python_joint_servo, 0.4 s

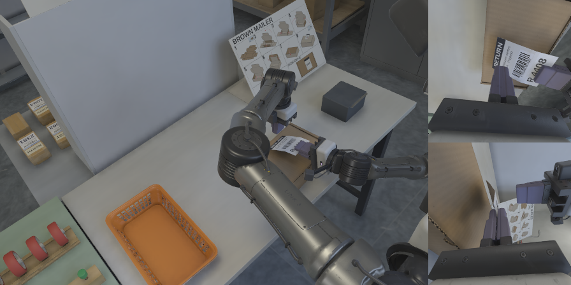R joints 24 28 -55 125 -29 -65 -29, 503 -81 916, 97 16 -17, 17 3 99, 0. L joints 94 0 -103 64 99 -80 -17, 588 -67 951, 0 0 -100, -99 -17 0, 0. Torso joints 298. Base. Camera 16 497 1743, 60 -35 -72, -60 -79 -12
right.servo_j([0.418, 0.490, -0.954, 2.175, -0.507, -1.133, -0.507])
right.gripper.move(0.000)
left.servo_j([1.640, 0.003, -1.794, 1.124, 1.727, -1.402, -0.304])
left.gripper.move(0.000)
torso.move(0.298)
base.move(0.000, 0.000, 0.000)

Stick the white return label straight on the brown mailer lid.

right.servo_j([0.405, 0.486, -0.965, 2.124, -0.404, -1.159, -0.531])
left.servo_j([1.571, -0.003, -1.813, 1.104, 1.676, -1.356, -0.317])
